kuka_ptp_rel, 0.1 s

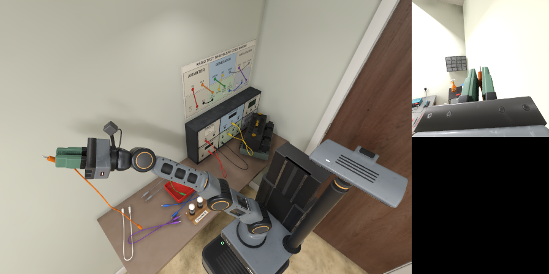R joints 31 33 19 47 19 132, 603 -268 671, 88 -24 42, -32 -94 14, 11. Torso joints 365. Base. Camera 522 194 1039, -45 -58 -68, -80 60 1

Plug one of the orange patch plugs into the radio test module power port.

PTP_REL {A1 0.00, A2 0.04, A3 -0.07, A4 -0.09, A5 0.03, A6 0.10}
GRIP(0.0)
